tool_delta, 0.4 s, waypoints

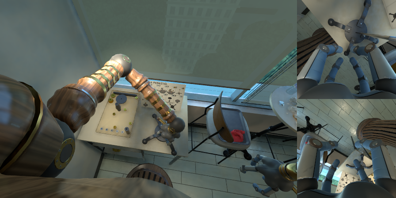R 552 769 31, 0 100 0, -95 0 31, 80, tips 0 -50 179, 50 0 179, 0 50 179, -50 0 179. L 128 915 286, -7 99 12, -1 -12 99, 40, tips 0 30 178, 30 0 178, 0 -30 178, -29 0 178. Base. Camera 2052, 0 84 55, 100 0 0

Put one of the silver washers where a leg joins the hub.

R500501499500500500499t500500500i500500500m500500500r500500500 L600530506504500432496t500497500i498500500m500502500r502500500 B500500500
